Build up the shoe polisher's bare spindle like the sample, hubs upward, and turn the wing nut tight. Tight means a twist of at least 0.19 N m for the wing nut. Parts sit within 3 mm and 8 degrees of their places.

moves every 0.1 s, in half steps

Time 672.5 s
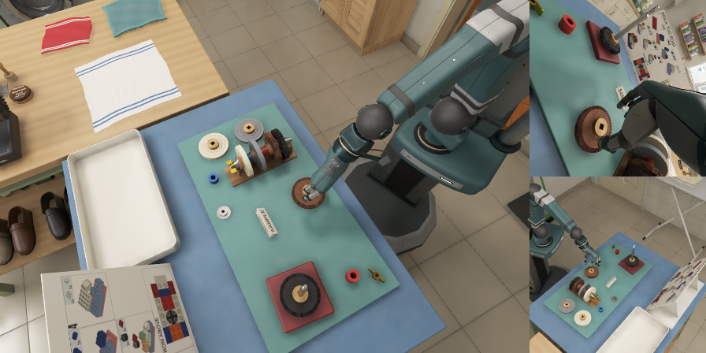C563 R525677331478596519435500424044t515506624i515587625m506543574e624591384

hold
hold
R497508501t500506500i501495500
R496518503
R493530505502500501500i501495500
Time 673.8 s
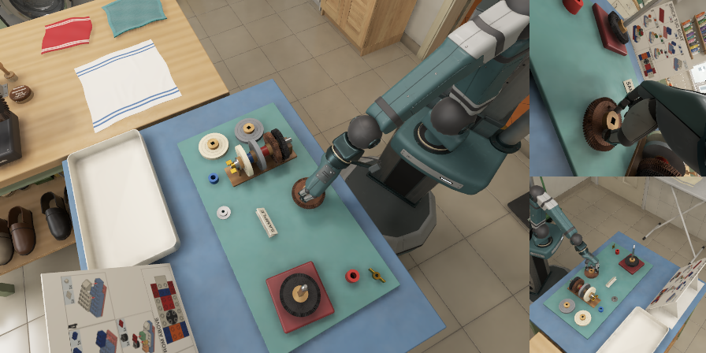C563 R522688333477595520435500424023t515519624i515571625m506543574e618591381

R500500500498502499500t500504500i500495500
R500500500497506496500t500504500i500495500
R497500501493512492500t500499500i500495500
R495500502488522487500t500502499i500497499
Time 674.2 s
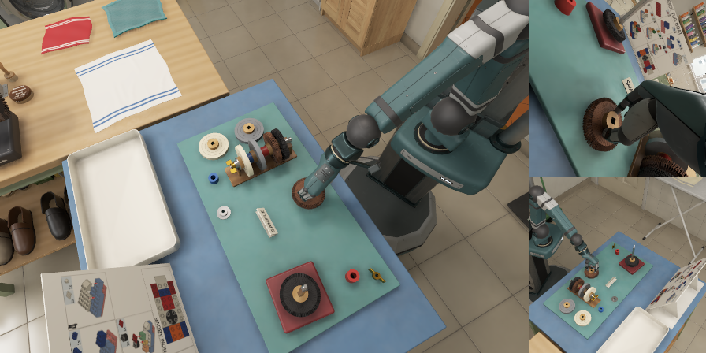C563 R522688333480596519431500427020t515520624i515569626m506543574e618591381

R494500504481532484500t500504500i500496499m500500498
R496500504478540482500t500507499m500500497
R497500505475542483500m500500497
R496500507476542486500t501505499i500496499m500500497
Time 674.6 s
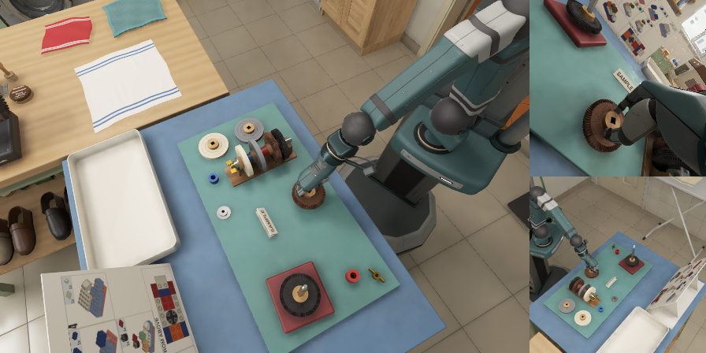C563 R522688333498600504412500452019t515522624i515568625m506543571e616592380

R496500507475542487500
R496500507471542490500
R498500508471542492500
R500502509470542494500
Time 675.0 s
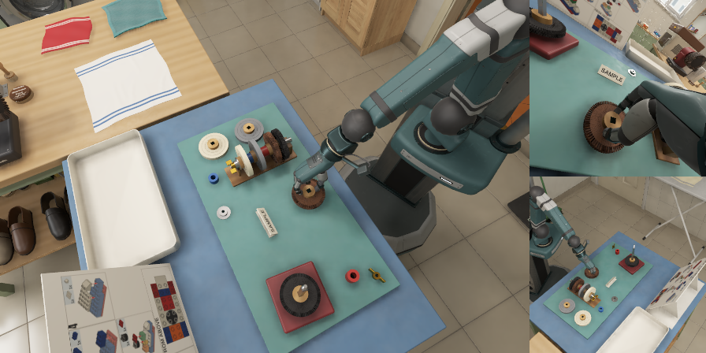C563 R522688334503598483402500482019t515521624i515568625m506543569e617591381

R501502507469540495500
R501502507468538497500
R501502507466538501500
R503502508464536504500
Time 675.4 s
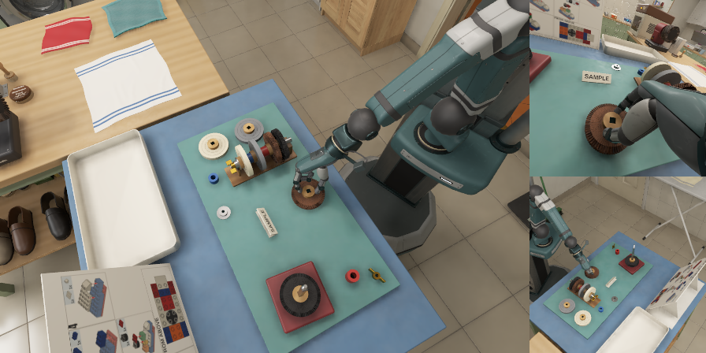C563 R522688334495591459401500511019t515521624i515568625m506543569e620591383

R505504507463534506500
R505504507462530508500
R504504506464526509500
R503504504474518507500
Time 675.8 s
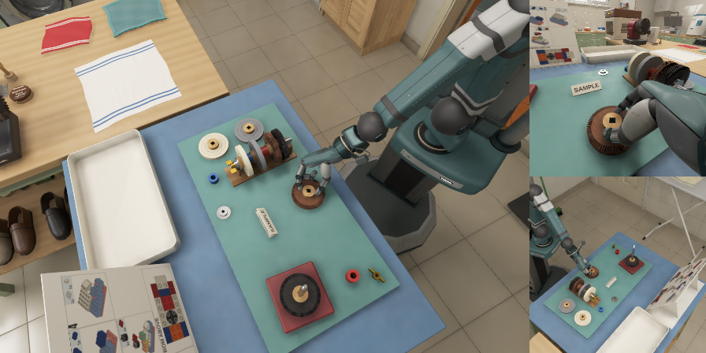C563 R522688334479577439405500532019t515522624i515568625m506543569e622591384

R501504503484512505500
R501502503491506504500
hold
R500500500500500500500
hold
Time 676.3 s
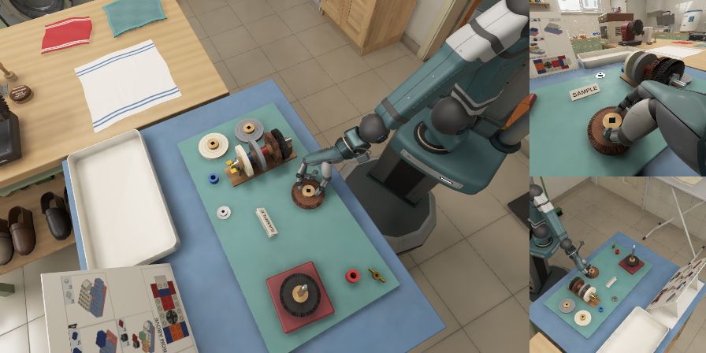C563 R522688335475572436407500536019t515521624i515568625m506543569e621591384

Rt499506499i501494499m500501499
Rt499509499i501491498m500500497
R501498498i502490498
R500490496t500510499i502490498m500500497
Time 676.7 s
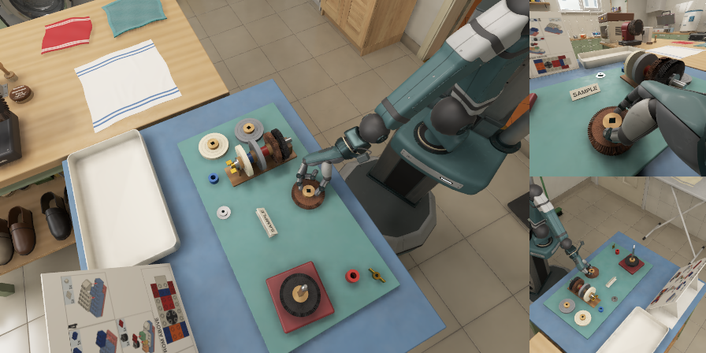C563 R522688334475572436407500535019t514522624i515568625m507543567e621591384

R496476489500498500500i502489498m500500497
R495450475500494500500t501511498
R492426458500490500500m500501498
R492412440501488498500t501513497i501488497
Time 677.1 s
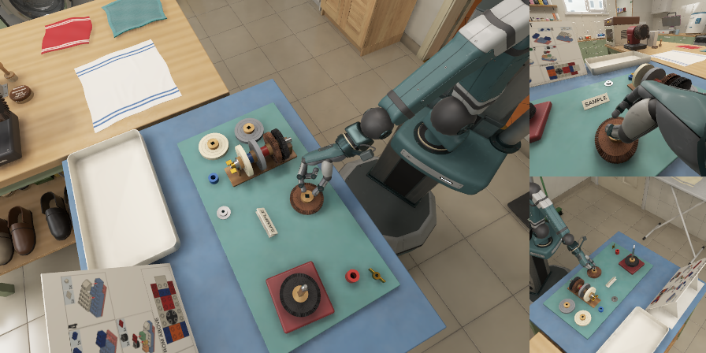C563 R521676328479573435405500531005t515531623i517558624m507544564e626590385

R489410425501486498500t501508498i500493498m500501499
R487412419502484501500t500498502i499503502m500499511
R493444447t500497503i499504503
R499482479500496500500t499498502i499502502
